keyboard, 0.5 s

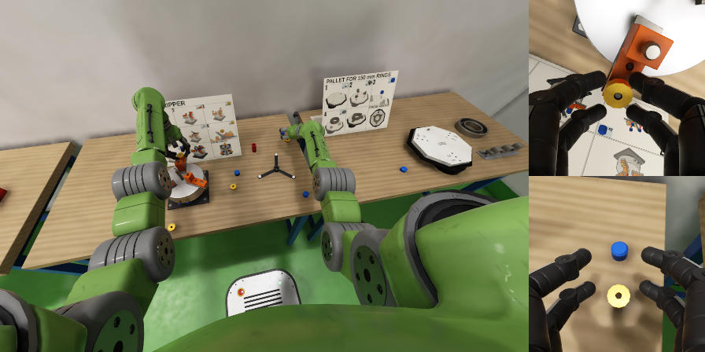R 127 659 734, -29 63 72, 93 0 37, 45, tips 18 -31 146, 18 31 146, -18 31 146, -18 -30 146. L -372 591 514, 0 100 0, -81 0 -58, 19, tips 19 18 146, 18 -18 147, -18 -18 147, -18 18 146. Base. Camera 730, 0 83 56, 100 0 0

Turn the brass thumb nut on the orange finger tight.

L> q60 x1
